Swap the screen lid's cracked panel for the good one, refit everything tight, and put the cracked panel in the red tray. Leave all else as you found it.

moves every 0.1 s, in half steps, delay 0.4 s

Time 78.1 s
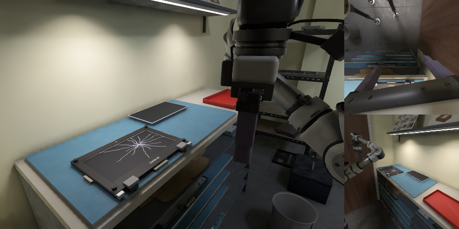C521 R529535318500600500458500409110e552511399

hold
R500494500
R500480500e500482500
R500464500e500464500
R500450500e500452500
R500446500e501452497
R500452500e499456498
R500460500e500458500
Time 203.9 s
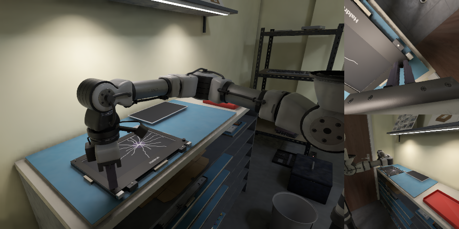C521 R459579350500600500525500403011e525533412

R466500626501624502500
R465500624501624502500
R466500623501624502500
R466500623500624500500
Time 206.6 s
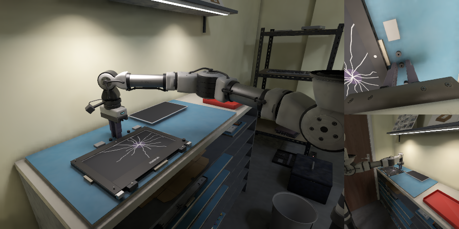C521 R440585422499600500420500560021e531533417

R591498480500620500500
R594502481499624498500
R595502478497624499500
R596502480497626499500
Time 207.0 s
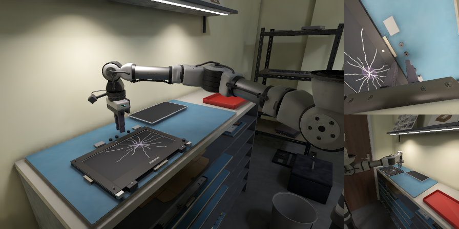C521 R449579420499600500453499588021e542529425

R596500480499626498500
R594500481499624498500
R593502479499624498500e582482514
R593502479500624500500e586478510
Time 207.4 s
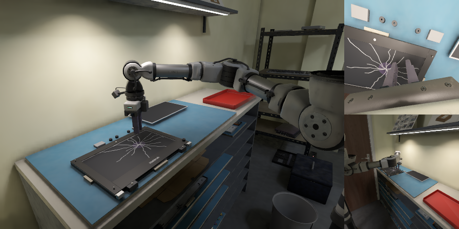C521 R470579416499600500546500589021e560526433

R591502480500622500500
R587500482497614499500
R573502485497598499500
R554502488497574499500
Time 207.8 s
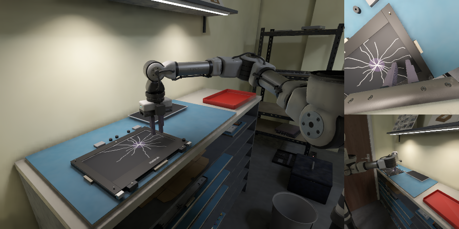C521 R487579412499600500595501532021e577522435

R537502492499550498500
R522500495499530498500
R513500498500514500500
R504500498500506500500
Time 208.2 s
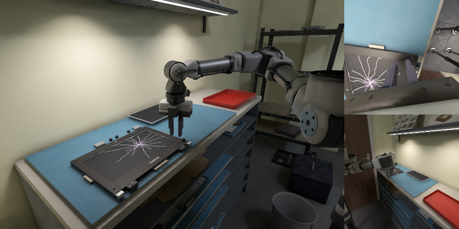C521 R503579409499600500592501460021e592515434

R500500500
hold
hold
R500512500500508500500
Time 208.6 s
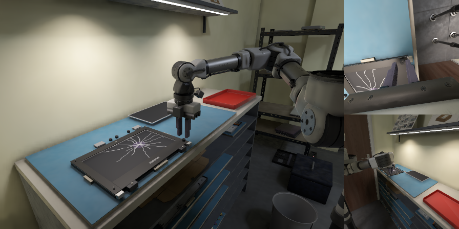C521 R507579408499600500582501443021e595514434

R499522498500516500500
R499524498500514500500
R500516500
R500508500
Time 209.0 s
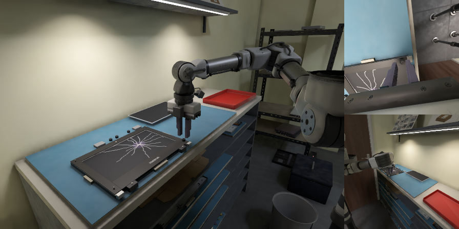C521 R507579408500600500582500442021e594514434

hold
hold
hold
R500500500500500500479
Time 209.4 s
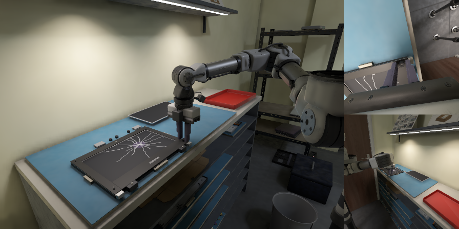C521 R507584408500600500577500436021e594515434

hold
hold
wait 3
R498500501500472500500
R498500501500426500500e502526508
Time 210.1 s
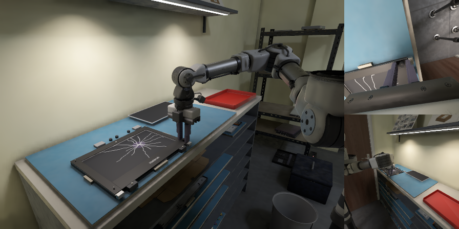C521 R507584408500600500577500436012e594515434

R498500501500388500500
R498500501500372500500
R498500501500370500500
R498500501500370500500
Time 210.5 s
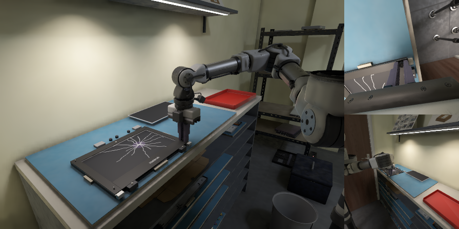C521 R507584408500600500584500446012e594517435

R498500501500370500500
R498500501500370500500e499534507
R498500501499370503500
R498500501498370501500
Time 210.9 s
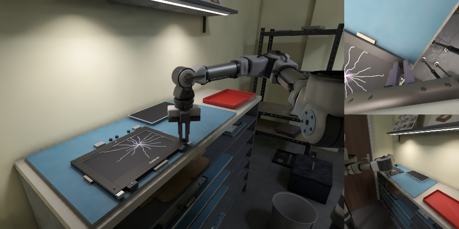C521 R507584408500600500592500540012e594523436

R498500501500370500500
R498500501501372502500
R498500501501372502500
R498500501500370500500
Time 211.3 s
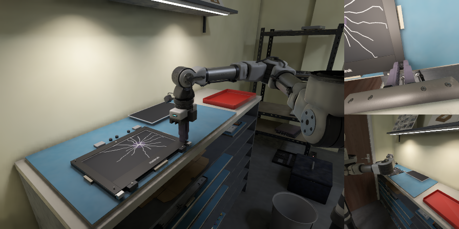C521 R507584408500600500526500597012e593529437

R497500499500370500500e495526503
R497500499500370500500
R497500499500370500500
R497500499500370500500
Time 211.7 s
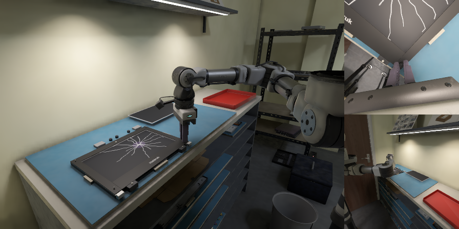C521 R507584408500600500441500581012e593533438

R497500499500370500500
R497500499500370500500
R497500499500370500500e500500500
R498500501500370500500e502486499
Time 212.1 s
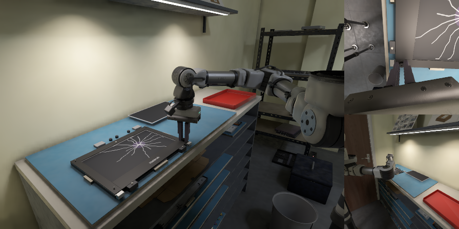C521 R507584408500600501400500504012e592537438

R498500501500370500500
R498500501500370500500
R498500501500398500500
R498500501500446500500
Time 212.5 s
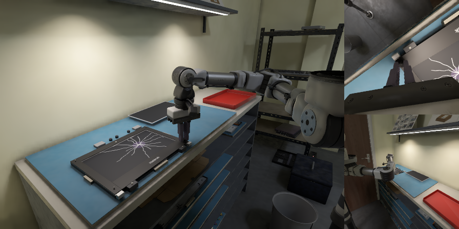C521 R507584408500600500435500424012e593537438

hold
hold
hold
R498500501500502500510
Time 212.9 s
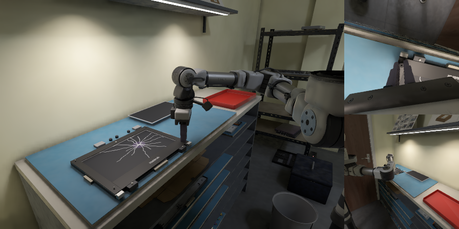C521 R507584408500600500497500400012e592538438

R498500501500504500500
R498500501500504500500
R500500500500512500500
R502500499500554500500
R502500499500598500500
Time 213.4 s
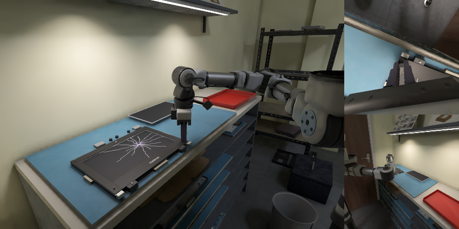C521 R507584408500600500497500400012e592538438

R500500500500622500500
R500500500500626500500
R500500500500628500500
R500500500500628500500
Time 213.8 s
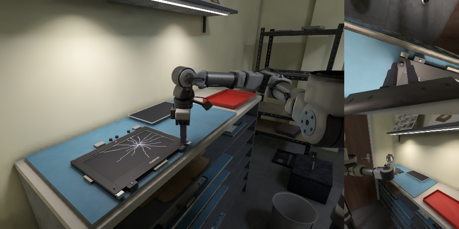C521 R507584408500600500462500407022e593537438

R500500500500628500500
R500500500498626501500
R500500500498626501500
R500500500500628500500e504482498
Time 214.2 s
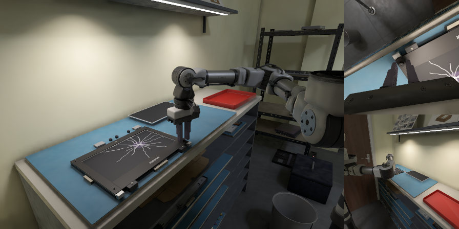C521 R507584408500600501404500471022e593532438

R500500500500628500500
R500500500500628500500
R500500500500628500500
R500500500500628500500
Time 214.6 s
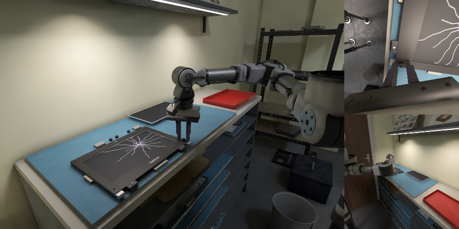C521 R507584408500600500411500546022e593528437

R500500500500628500500
R500500500500628500500
R502500499500626500500
R500500500500626500500
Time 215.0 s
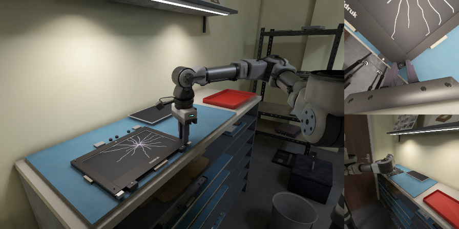C521 R507584408500600500491500600022e594523436

R500500500500628500500e500470491
R500500500500628500500
R500498500500628500500e499496498
R500498500500628500500e500500500
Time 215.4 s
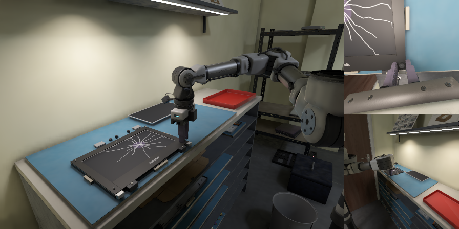C521 R507584408500600500563500577022e594516434

R500500500500628500500
R500500500500618500500
R500500500500578500500
hold
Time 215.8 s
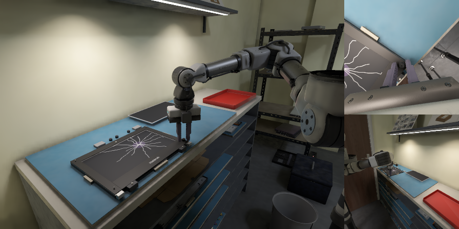C521 R507584408500600500600500499022e594513434

hold
hold
R500500500500498500478
R500500500500496500500
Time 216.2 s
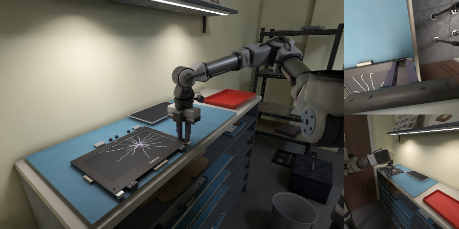C521 R507584408500600501577501436022e593508432

R500500500500494500500
R500500500500486500500
R500500500500446500500e502524508
R498500501500404500500
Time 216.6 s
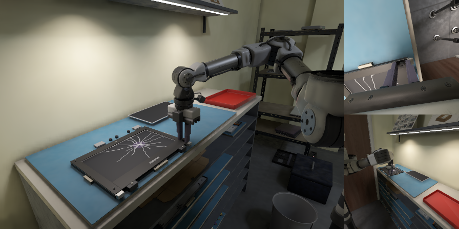C521 R507584408500600500578501437022e593508432

R498500501500378500500
R498500501500372500500
R498500501500372500500
R500500500500374500500
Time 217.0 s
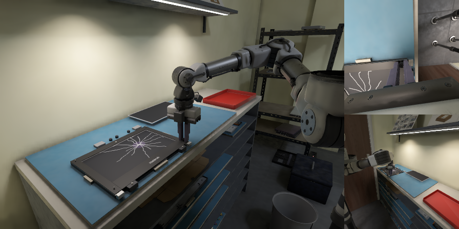C521 R507584408500600500595500468012e594512433

R500500500500374500500
R500500500500372500500e500536509
R500500500500372500500
R498500501500372500500
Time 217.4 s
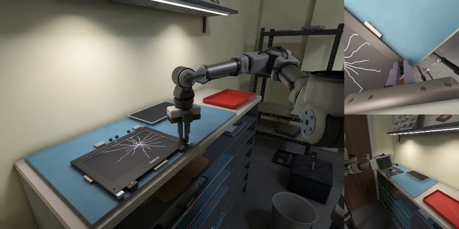C521 R507584408500600500579500562012e594519435

R498500501500372500500
R498500501500372500500
R498500501500372500500
R498500501500374500500
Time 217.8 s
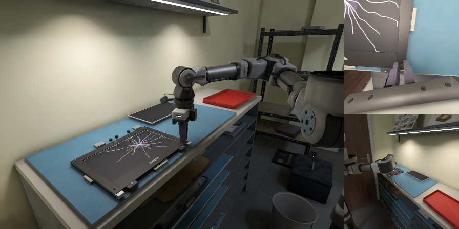C521 R507584408500600500501500600012e594525437

R498500501500374500500e497528504
R498500501500372500500
R498500501500372500500
R498500501500372500500
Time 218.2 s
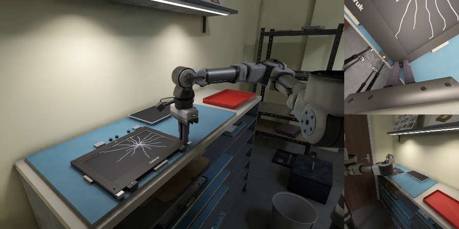C521 R507584408500600501423500564012e593530437

R498500501500372500500
R498500501500372500500
R498500501500374500500
R498500501500374500500
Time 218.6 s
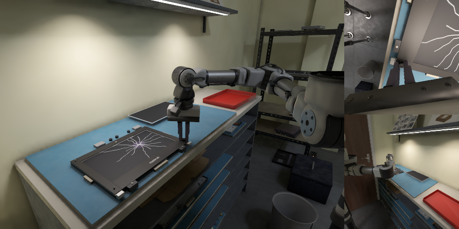C521 R507584408500600501402500480011e593535438

R498500501500372500500
R498500501500380500500
R498500501500422500500
R497500499500468500500
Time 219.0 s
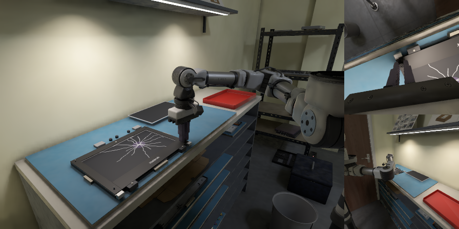C521 R507584408500600500453500411011e592538438

hold
hold
R498500501501502502510
R498500501501504502500
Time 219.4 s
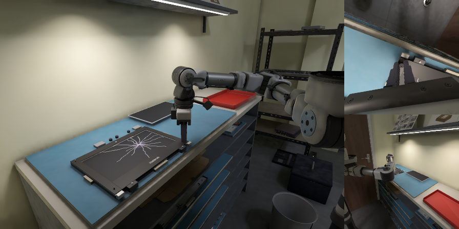C521 R507584408500600500498500400011e592540438

R498500501500508500500
R497500499500516500500e498506501
R497500499500554500500
R500500500500596500500
R500500500500622500500
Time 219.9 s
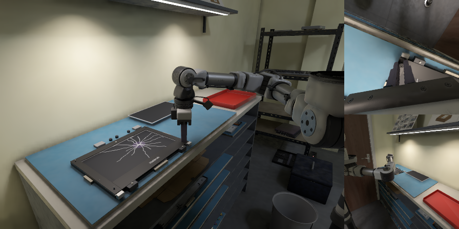C521 R507584408500600500497500400011e592539438

R500500500500628500500
R500500500500628500500
R500500500500628500500
R500500500500628500500
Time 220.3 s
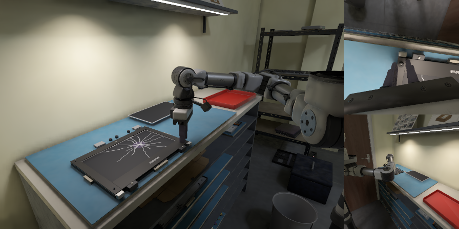C521 R507584408500600500453500412021e592538438

R500500500500628500500e504488500
R500500500501628502500
R500500500501626502500
R500500500500626500500
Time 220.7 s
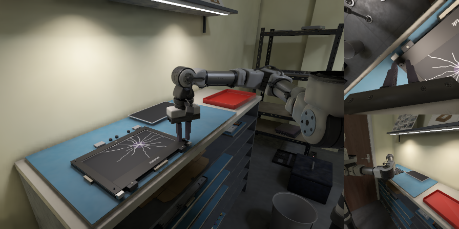C521 R507584408500600500402500481021e592534438

R500500500498628501500
R500500500498628501500
R502500499500628500500
R500500500500628500500
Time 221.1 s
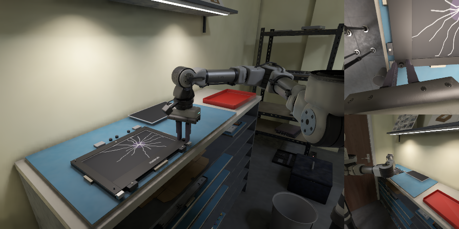C521 R507584408500600501431500572021e593530438

R500500500500628500500
R501500502500628500500e502476495
R500500500500626500500
R500500500500626500500
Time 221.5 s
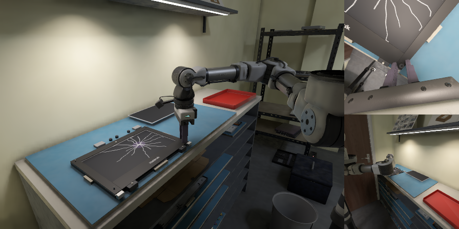C521 R507584408500600500513500599021e594525437

R500500500500628500500
R500500500500628500500
R500500500500628500500
R500500500500628500500e500470491
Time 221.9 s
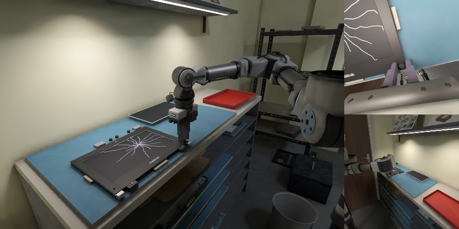C521 R507584408499600500579500562021e594519435

R500498500500620500500
R500500500498578501500
R500500500
hold
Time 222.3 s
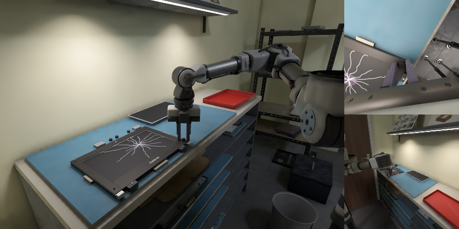C521 R507584408500600501594501466021e594512433

R500500500500500500500
R500500500
hold
R500500500500498500486
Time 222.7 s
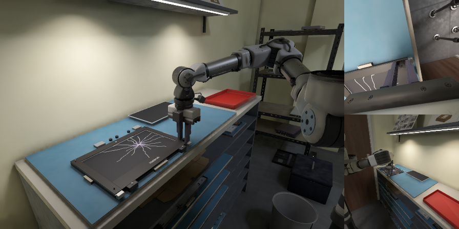C521 R507584408499600500577500436021e594510432

R500500500500496500500
R500500500500494500500
R500500500500494500500
R500500500500470500500
R500500500500424500500
R500500500500388500500
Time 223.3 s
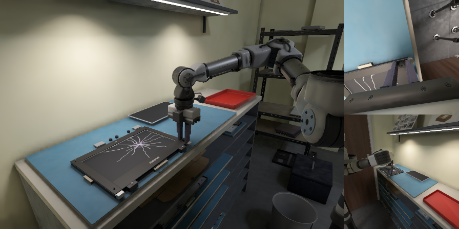C521 R507584408499600500578500438021e594510433

R498500501500374500500
R498500501501372502500
R498500501501372502496
R500500500501374502500e500538509
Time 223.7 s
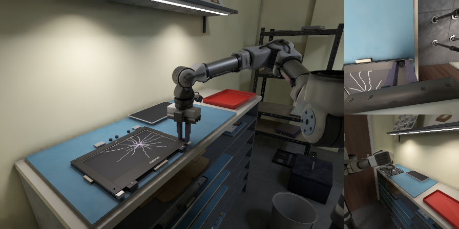C521 R507584408500600500595500468012e594514434

R500500500500374500500
R500500500500372500500
R500500500500372500500
R498500501501372502500
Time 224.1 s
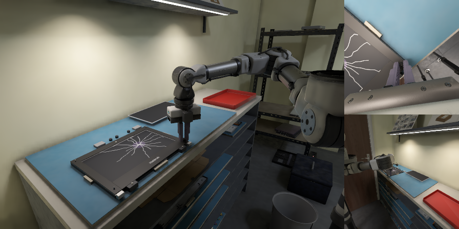C521 R507584408500600500585500553011e594520436

R498500501501372502500
R498500501500372500500
R498500501500374500500
R498500501500374500500e497526504
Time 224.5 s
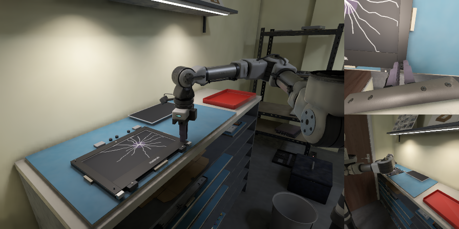C521 R507584408500600500501500600011e594526437

R498500501500372500500
R498500501500372500500
R498500501500372500500
R498500501500372500500
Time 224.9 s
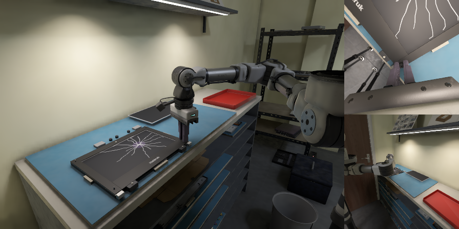C521 R507584408500600500423500564011e593531438

R498500501500372500500
R498500501500372500500
R498500501500372500500
R498500501500372500500e494524501
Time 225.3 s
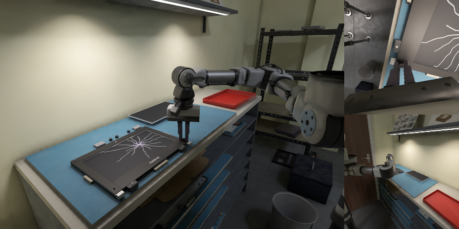C521 R507584408500600500400500491011e593535438

R498500501500374500500
R497500499500400500500
R497500499498446501500
hold
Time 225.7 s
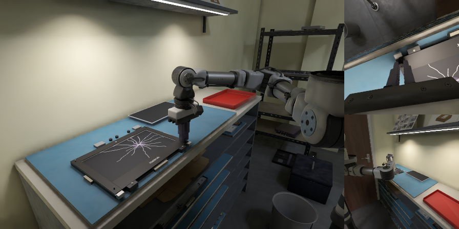C521 R507584408500600500444500417011e592539438

hold
hold
R497500499501504502510
R497500499501506502500
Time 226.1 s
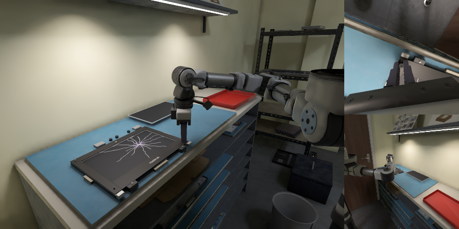C521 R507584408500600500498500400011e592541438

R497500499500506500500
R497500499500514500500
R497500499500554500500
R500500500500598500500
